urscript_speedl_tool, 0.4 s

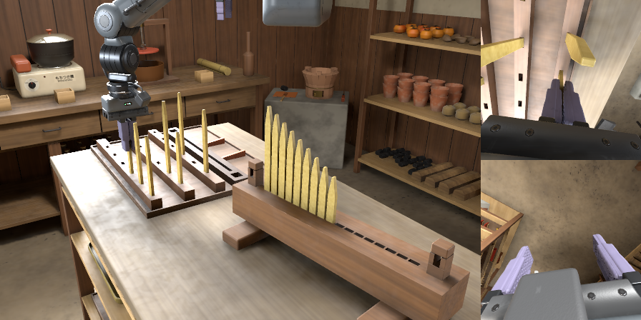R -69 183 2036, 0 100 0, 29 0 96, 94. L -272 386 1019, -1 100 0, -85 0 -52, 7. Base. Camera 1376, 0 39 92, 100 1 0

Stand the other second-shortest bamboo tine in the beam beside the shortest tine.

speedl(in_tool([0.000, 0.000, 0.000, 0.00, 0.00, 0.00]), a=5) # right
rq_move(0) # right
speedl(in_tool([-0.001, 0.000, -0.029, 0.00, 0.00, 0.00]), a=5) # left
rq_move(255) # left
set_base([0.000, 0.000, 0.000])
